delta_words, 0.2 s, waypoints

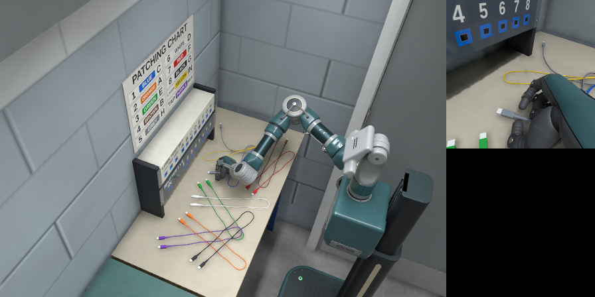R 20 1340 1141, -53 84 11, 6 -9 99, 9, tips 18 28 106, 19 61 109, 7 43 69, -9 40 61, -21 40 55. Base. Camera 1345, 3 72 69, 100 -4 0

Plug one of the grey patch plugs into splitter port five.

R right 7 up 16 tipaway 0 close 3t500503500i499502500m500500504r500500503l500500503
